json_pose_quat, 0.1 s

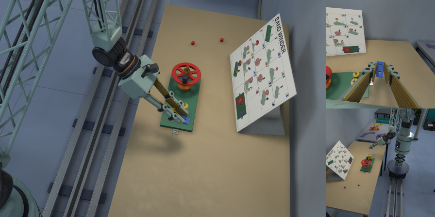R 690 111 168, 52 -56 -64, -73 -68 0, 25. Base. Camera 194 -571 1331, 31 50 -80, 89 -45 7
{"arm": {"position": [0.690, 0.111, 0.168], "rotation": [0.170, 0.830, -0.362, 0.390], "gripper": 0.025}, "base": [0.000, 0.000, 0.000]}

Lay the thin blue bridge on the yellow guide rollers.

{"arm": {"position": [0.692, 0.117, 0.167], "rotation": [0.168, 0.831, -0.358, 0.390], "gripper": 0.000}}
